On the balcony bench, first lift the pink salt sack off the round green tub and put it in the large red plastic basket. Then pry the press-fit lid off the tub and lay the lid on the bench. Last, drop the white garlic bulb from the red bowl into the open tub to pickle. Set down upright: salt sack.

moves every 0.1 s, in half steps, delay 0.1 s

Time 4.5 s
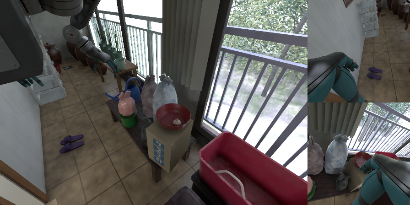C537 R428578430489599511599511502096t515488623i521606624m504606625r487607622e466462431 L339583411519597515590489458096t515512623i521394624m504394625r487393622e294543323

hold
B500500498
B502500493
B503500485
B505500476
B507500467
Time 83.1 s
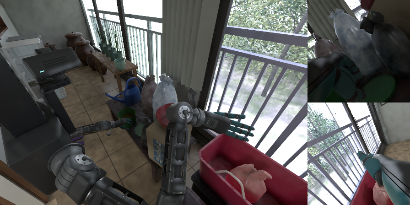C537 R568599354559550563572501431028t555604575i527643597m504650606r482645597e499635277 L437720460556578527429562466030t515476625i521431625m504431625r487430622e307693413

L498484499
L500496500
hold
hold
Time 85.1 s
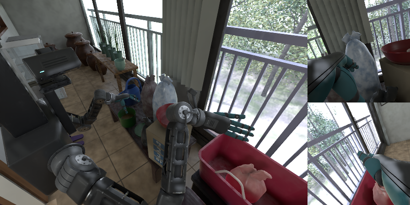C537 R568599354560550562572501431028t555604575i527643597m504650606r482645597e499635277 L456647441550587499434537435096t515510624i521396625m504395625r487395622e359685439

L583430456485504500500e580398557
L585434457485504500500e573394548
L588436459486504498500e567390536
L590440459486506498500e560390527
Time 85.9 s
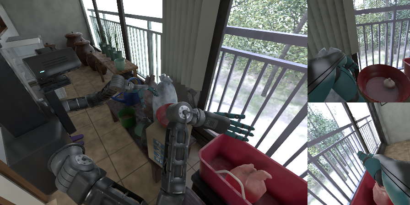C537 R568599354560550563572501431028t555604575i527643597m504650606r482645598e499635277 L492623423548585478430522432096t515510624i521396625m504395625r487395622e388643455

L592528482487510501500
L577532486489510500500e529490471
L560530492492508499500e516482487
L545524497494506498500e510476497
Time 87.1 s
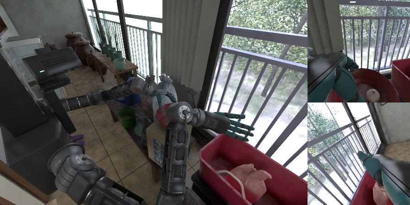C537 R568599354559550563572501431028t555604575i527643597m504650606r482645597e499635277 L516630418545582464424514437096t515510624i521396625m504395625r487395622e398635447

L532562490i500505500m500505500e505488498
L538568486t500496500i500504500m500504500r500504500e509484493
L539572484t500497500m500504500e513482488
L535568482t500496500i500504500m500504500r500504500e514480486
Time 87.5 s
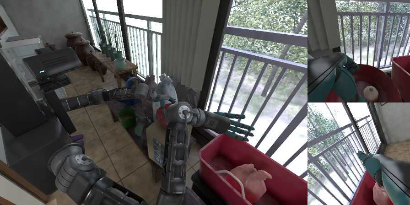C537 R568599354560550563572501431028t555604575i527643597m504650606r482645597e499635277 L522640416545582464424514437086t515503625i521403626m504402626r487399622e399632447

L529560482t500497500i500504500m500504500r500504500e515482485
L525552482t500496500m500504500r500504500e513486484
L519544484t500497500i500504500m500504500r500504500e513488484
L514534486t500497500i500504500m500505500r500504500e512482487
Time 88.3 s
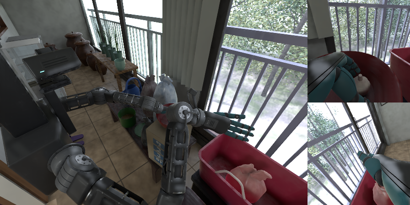C537 R568599354559550563572501431028t555604575i527643597m504650606r482645597e499635277 L530657410545582464424514437068t515495625i521412626m504413626r488409622e403627442

Lt500497500i500504500m500505500r500504500
Lt500497500i500504500m500505500r500505500
Lt500497500i500504500m500506500r500505500
Lt500497500i500505500m500506500r500505500
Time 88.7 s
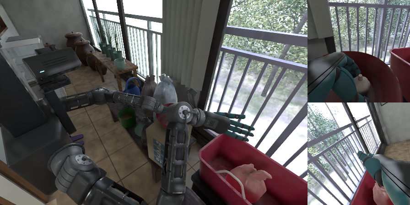C537 R568599354559550563572501431028t555604575i527643597m504650606r482645597e499635277 L530657410545582464424514437059t515492625i521417626m504419626r488414622e403627442

Lt500496500i500505500m500506500r500505500
Lt500496500i500505500m500506500r500505500
Lt500496500i500505500m500506500r500505500
Lt500496500i500506500m500506500r500505500
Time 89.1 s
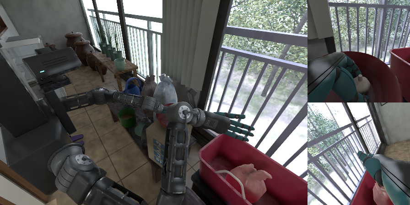C537 R568599354559550563572501431028t555604575i527643597m504650606r482645597e499635277 L530657410545582464424514437049t515488625i521422626m504426626r488419622e403627442

Lt500496500i500506500m500506500r500505500
Lt500500499i500506500m500501500r500505500
Li500506500m500500499r500506500
Lt500498500i500502500m500503499r499508500
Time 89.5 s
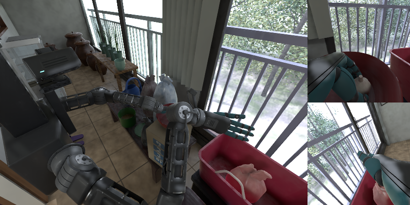C537 R568599354559550563572501431028t555604575i527643597m504650606r482645598e499635277 L530657410545582464424514437042t515486625i521429626m504430626r488424622e403627442

Lt500489500i500504499m500505499r499511500
Lt501481498i500507498m500507498r499508500
Lt501477496i500510497m501507498r500504500
Lt501481496
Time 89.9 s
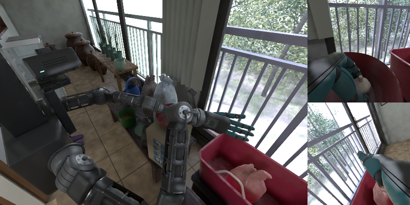C537 R568599354559550563572501431028t555604575i527643597m504650606r482645597e499635277 L530657411545582465424515437040t515485625i521431626m503431626r487433622e403626442

Lt501480496i499511497m501508497
L498490499i499512497m500509497e502486501
L498464499e501462503
L500430500t501484498i499509498m500507498r500504499e501448503
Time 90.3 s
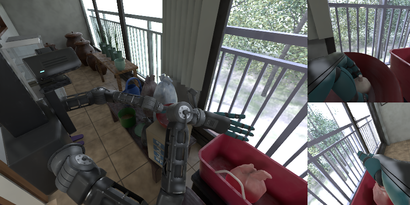C537 R568599354559550563572501431028t555604575i527643597m504650606r482645597e499635277 L530656411545582465424514437039t515484624i521430626m504431626r488433622e403626442

L501408503t501487498i499508498m501506498
L490404509500498500500
L468408519498494499500
L441434534498488499500i500507498
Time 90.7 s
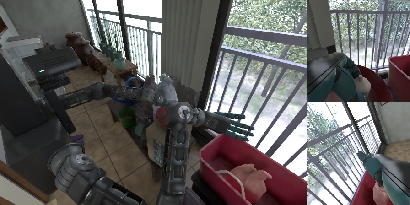C537 R568599354560550563572501431028t555604575i527643597m504650606r482645597e499634277 L530640411545582464424514436039t515485624i521430625m504431626r488437621e403616443

L419468549498482499500
L406494554498480499500t501484498i500508498
L401508557498480499500t501482497i499509498m500507498
L401514557498480499500t501480497i499510498e421506565
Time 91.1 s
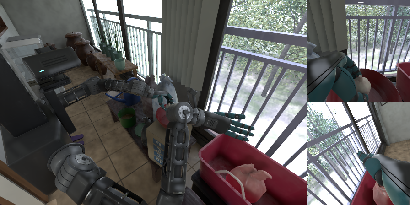C537 R568599354559550563572501431028t555604575i527643597m504650606r482645597e499634277 L515632419550581469432514428039t516485624i521431625m504431626r488437621e393613455

L402518559498478499500e420504558
L402522559498478499500t501481497e415508554
L403524562498480499500i500511497m501508497e413514549
L408530561497480501500e413518542
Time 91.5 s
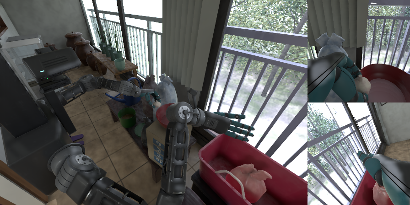C537 R568599354559550563572501431028t555604575i527643597m504650606r482645598e499635277 L496634431555580476443514419039t516484624i521430626m503431626r488437621e376615467

L411536565497480501500e414522536
L414540566498480499500e414522530
L416546567500482500500e412520524
L421550567500482500500t501484498i499509498
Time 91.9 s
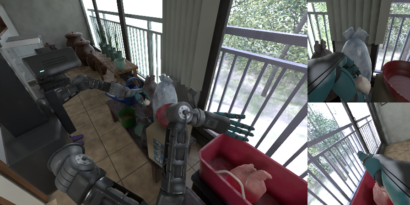C537 R568599354559550563572501431028t555604575i527643597m504650606r482645597e499635277 L478641444559579482455514412039t516484624i522430625m504431626r488437621e359619474

L427554567498482499500t500487498i499507498m500507498
L431558569498482499500
L435562568498484499500m500506498e423520503
L437564569498484499500
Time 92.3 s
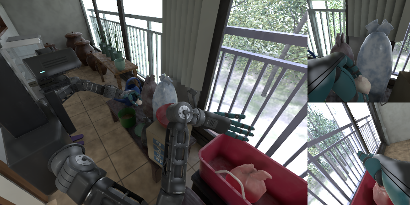C537 R568599354559550563572501431028t555604575i527643597m504650606r482645597e499635277 L463651458561578489467513407039t515485624i521430625m504431626r488437621e342625477

L439566570498484499500
L439568570498484499500
L441568569498484499500
L441566569500484500500e440516488
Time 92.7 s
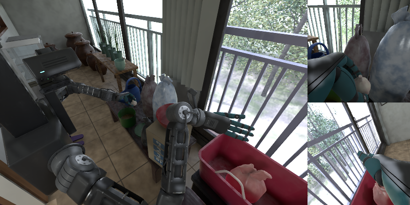C537 R568599354559550563572501431028t555604575i527643597m504650606r482645597e499635277 L451664472563578495477512403039t515485624i521430625m503431626r488437621e327629477

L441566571500484500500e444508488
L441568569500484500500e447510487
L444572563499486497500e456512486
L451576556499488497500
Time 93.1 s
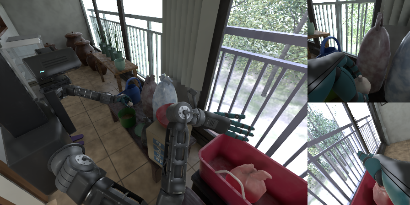C537 R568599354559550563572501431028t555604575i527643597m504650606r482645597e499635277 L439678486563578501488512401039t515485624i521430625m503431626r488437621e316632474

L459580548498490499500
L467584538500490500500
L476586527500492500500
L485586515
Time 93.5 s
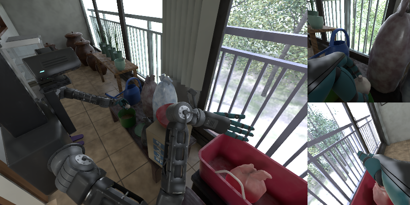C537 R568599354559550563572501431028t555604575i527643597m504650606r482645598e499635277 L430694497564577506495511401039t515485624i521430625m503431626r488437621e311636472

L492584510e514528497
L496580505e518526499
L497574503500498500500e520528498
L498566499e519528497
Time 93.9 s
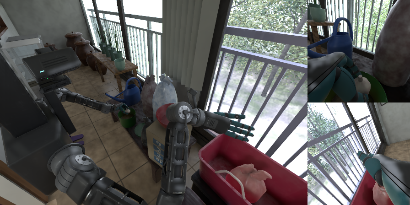C537 R568599354559550563572501431028t555604575i527643597m504650606r482645597e499635277 L428711499564577507497511401039t515485624i521430625m503431626r488437621e313641471

L500554500
L500538500
hold
hold
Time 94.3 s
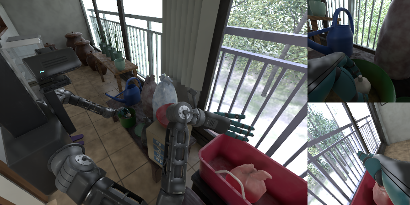C537 R568599354560550563572501431028t555604575i527643597m504650606r482645597e499635277 L428722499563577507497511401039t515485624i521430625m503431626r488437621e316647470

hold
L500500500
Lt500490499i500505499m501505498
Lt500497500i500502500m500502500
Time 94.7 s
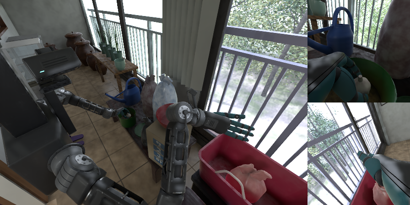C537 R568599354559550563572501431028t555604575i527643597m504650606r482645598e499635277 L428722499563577507498511401039t515485624i521430625m503431626r488437621e316647470

Lt500501500i500499500m500499500r500499500
Lt500503500i500497500m500497500r500496500
Lt500505500i500495500m500495500r500494500
Lt500515499i500481500m500478499r500479501
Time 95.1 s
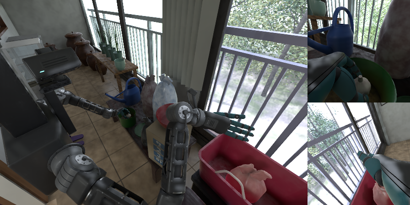C537 R568599354559550563572501431028t555604575i527643597m504650606r482645597e499635277 L428723499563577507498511401043t515487625i521429625m503430626r488436621e316647470

Li500481500r500480501
Lt500507500
Lm501495500r500488499
hold
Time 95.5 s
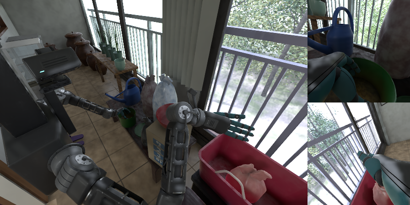C537 R568599354559550563572501431028t555604575i527643597m504650606r482645597e499635277 L428722499563577507498511401076t515500624i521410625m503409625r488415622e316647470

hold
Lt500499500
hold
hold
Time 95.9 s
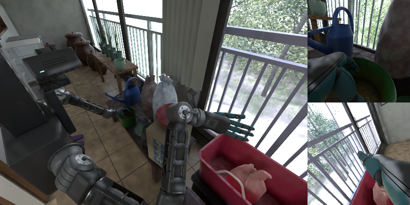C537 R568599354559550563572501431028t555604575i527643597m504650606r482645597e499635277 L428722499563577507498511401076t515499625i521409625m504408625r488408621e316647470

hold
hold
L500496500
L496476500
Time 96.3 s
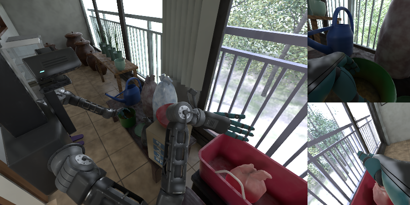C537 R568599354559550563572501431028t555604575i527643597m504650606r482645597e499635277 L428722499563577507498511401075t515498624i521409625m504408625r488407621e316647470

L492450499
L487424501
L481410499
L473402498e451446497
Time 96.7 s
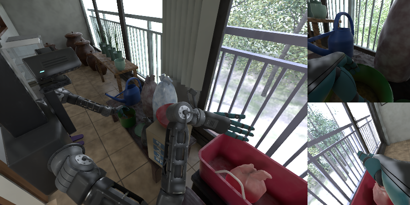C537 R568599354559550563572501431028t555604575i527643597m504650606r482645597e499635277 L426714499563577507498511401075t515498624i521409625m504408625r488407621e312643470

L465402496
L454406496
L446414495
L442420493
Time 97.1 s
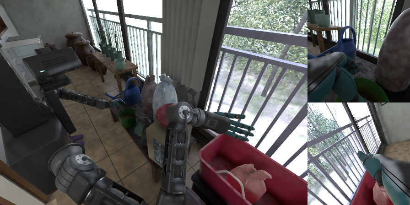C537 R568599354559550563572501431028t555604575i527643597m504650606r482645597e499635277 L419694498563577507498511401075t515498624i521409625m504408625r488407621e302633469

L446426495
L453436494
L460444497
L467456497
